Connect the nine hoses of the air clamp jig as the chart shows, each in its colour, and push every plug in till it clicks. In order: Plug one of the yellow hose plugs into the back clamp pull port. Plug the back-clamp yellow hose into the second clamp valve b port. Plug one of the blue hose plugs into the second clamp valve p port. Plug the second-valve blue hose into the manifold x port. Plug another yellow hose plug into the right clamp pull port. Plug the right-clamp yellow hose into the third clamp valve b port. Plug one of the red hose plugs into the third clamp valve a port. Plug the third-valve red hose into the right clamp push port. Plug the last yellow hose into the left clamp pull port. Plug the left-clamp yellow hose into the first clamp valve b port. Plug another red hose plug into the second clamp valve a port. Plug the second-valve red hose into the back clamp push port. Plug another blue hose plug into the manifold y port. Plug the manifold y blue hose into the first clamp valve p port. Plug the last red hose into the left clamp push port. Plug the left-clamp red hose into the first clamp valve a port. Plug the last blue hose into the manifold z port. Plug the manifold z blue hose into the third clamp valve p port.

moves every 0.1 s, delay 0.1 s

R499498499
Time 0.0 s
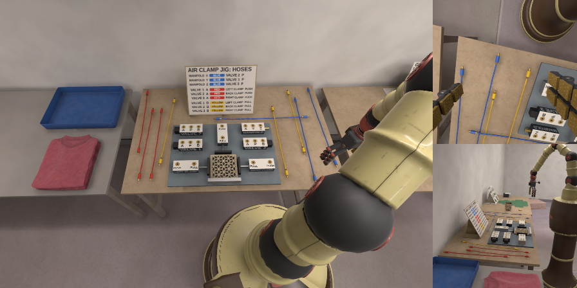C559 R633693352500600500404500472132e585546302

B503502499
B510508496
B519516493
B528522489
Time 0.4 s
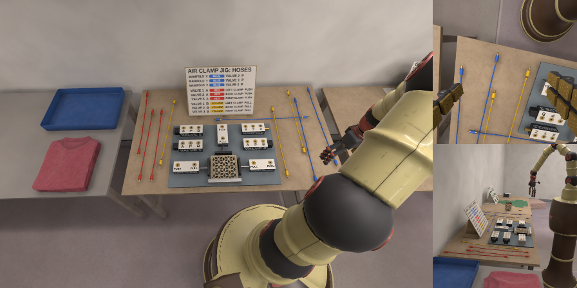C559 R631693353500600500404500472132e583546303

B534527487
R498499501 B538530486
B539531486
B536529486
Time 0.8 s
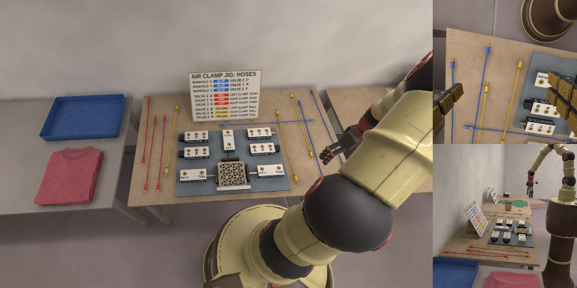C559 R633693352500600500404500472132e585546302

B530524488
B523518491
B513510495
hold
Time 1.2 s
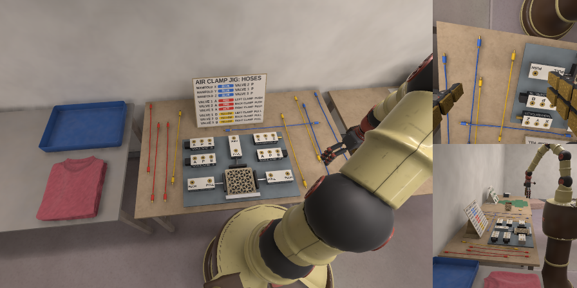C559 R635693351500600500404500472132e587545301

hold
hold
hold
hold
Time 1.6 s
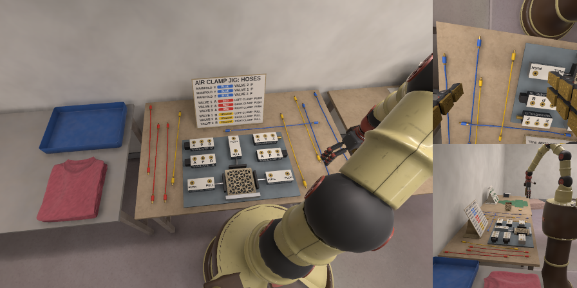C559 R633693352500600500404500472132e584546303

hold
hold
hold
hold
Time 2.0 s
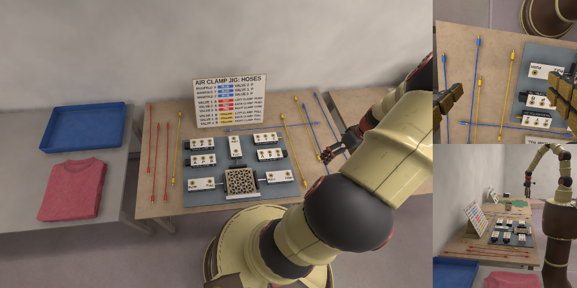C559 R633693352500600500404500472132e585546302

hold
R495511499500500500460
R491523499500501500460
R491527498500506500460
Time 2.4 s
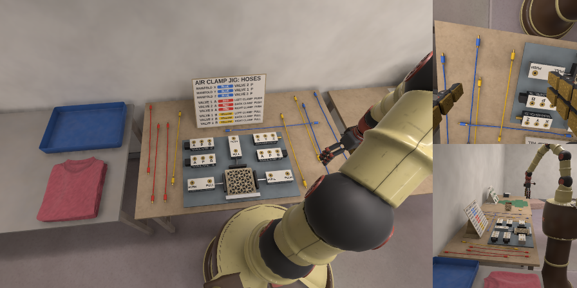C559 R632698352500600500404500473132e586548305

R494522499501513500500
R495518498502522500460
R496515498502529500460
R497512498502533500460
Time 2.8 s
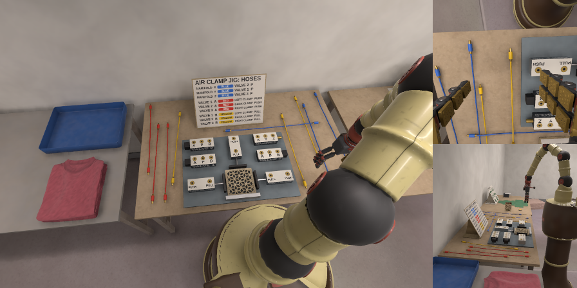C559 R630707352500600501400500502104e588552307

R497511498501534500460
R497510499501534499460
R497510499501534499460
R497510499502534499460
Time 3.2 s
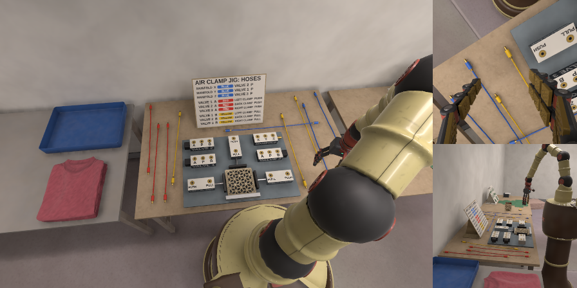C559 R629712352502600502413500549074e590555309

R497510498502535499460
R497510498501535499463
R497510499501535499500
R497510499501535498500
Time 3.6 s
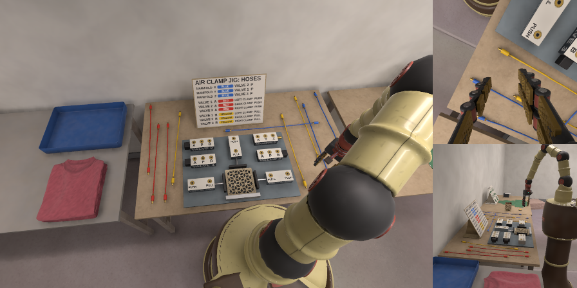C559 R628718352505600503453500588033e590557312

R497510498501535498500
R497510498501534498500
R498510498500534499500
R498510499500535499500
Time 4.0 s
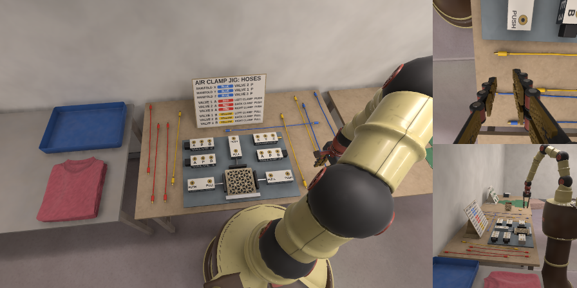C559 R627722352507600500495500600028e590561314

R498510499500536498500
R497510498500535498500
R496510498500535498500
R496510499500535498500
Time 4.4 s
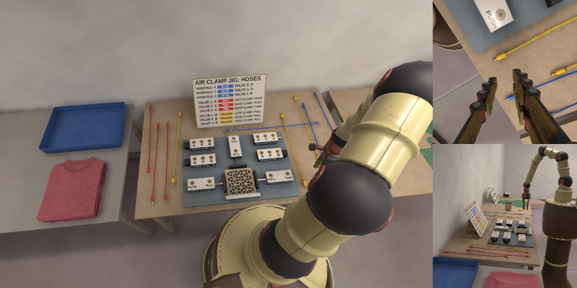C559 R626728352509600495550500587028e590566317

R497510498499535499500
R497510498499535499500
R498510499499535499500
R497511498499534499500
